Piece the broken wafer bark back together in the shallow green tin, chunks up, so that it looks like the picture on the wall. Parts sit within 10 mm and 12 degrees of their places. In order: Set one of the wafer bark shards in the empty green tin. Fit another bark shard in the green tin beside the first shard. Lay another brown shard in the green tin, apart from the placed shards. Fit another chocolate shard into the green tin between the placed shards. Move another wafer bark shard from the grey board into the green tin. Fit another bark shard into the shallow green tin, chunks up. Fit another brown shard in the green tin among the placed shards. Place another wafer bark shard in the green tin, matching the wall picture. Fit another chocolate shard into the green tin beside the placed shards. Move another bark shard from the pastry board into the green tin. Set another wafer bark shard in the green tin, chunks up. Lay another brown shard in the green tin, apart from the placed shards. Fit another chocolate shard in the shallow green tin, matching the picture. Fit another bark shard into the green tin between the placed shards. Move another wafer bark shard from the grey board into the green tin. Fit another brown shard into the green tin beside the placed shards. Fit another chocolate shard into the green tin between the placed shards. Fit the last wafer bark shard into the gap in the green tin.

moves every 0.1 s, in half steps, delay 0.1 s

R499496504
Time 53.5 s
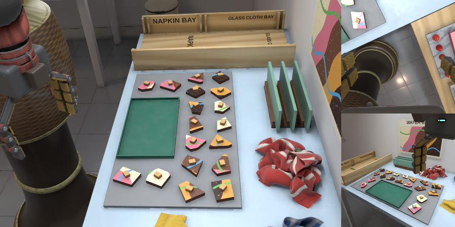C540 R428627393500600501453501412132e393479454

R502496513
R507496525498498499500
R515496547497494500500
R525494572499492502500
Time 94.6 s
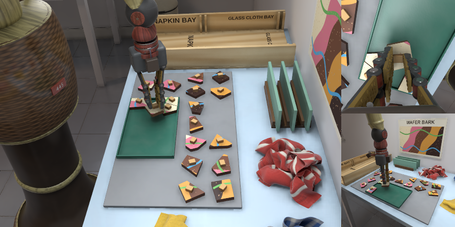C540 R474674476500600499402499478017e441506483

R496496568501572498500
R496504550501554498500
R497514534501538498500
R497522516503522500500
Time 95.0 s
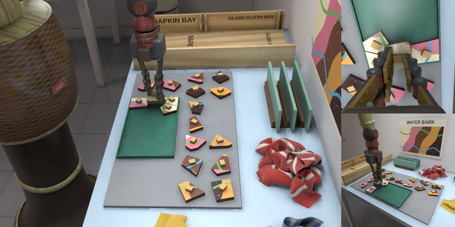C540 R473675489500600499403500524017e442505493

R499524507503510500500
R499514502
hold
hold
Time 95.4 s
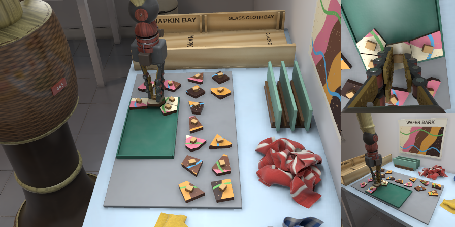C540 R474679491499600500405499531017e445509494

R496496499
hold
hold
hold
R497498497
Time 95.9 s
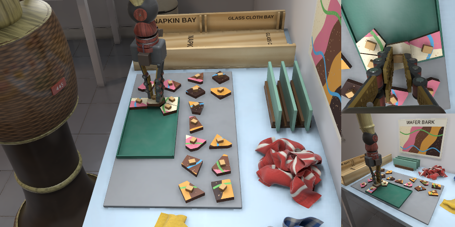C540 R473679491500600500405500531017e445509494

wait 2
R498496499
hold
R498498499
R498500499
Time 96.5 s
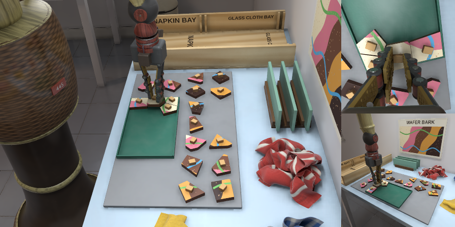C540 R473679491500600500405500531017e445509494

R498504499
R498506499
R500508500
R502504501
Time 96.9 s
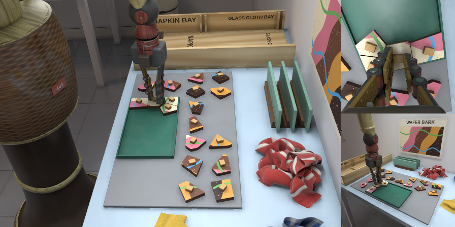C540 R474681491500600500405500531017e446511494

R500504503
R499504502
hold
hold
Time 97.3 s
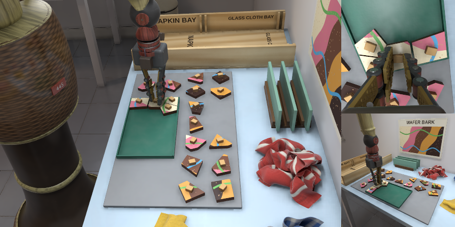C540 R474683491500600500405500531017e447512494

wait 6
R497496500500500500509
hold
hold
hold
hold
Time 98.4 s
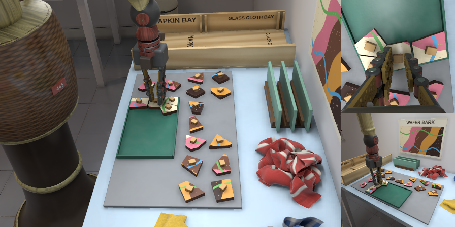C540 R474682491499600500405499531023e447512494

hold
R497492497
R497478497500500497500
R505466515500492497496
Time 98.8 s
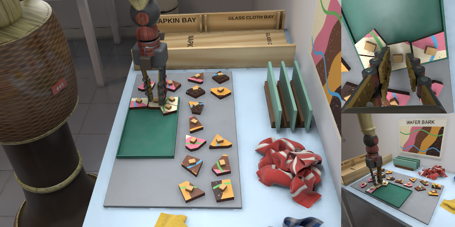C540 R474681491500600500405500531026e446511494

R522464557498470499500
R539472592500448500500
R547488607500438500500
R542502595502444501500
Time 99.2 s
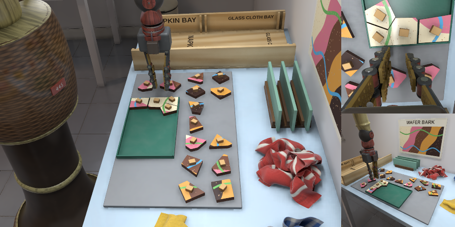C540 R479676504501600499400501507026e445508502

R524506561502464501500
R512502526501482498500
R499500504
hold
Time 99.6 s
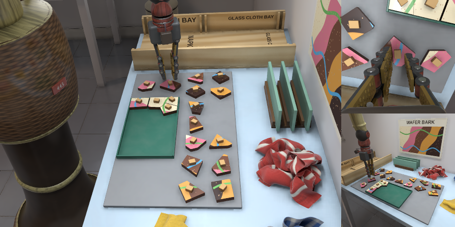C540 R485677515500600499401500484022e447510511

hold
hold
hold
hold
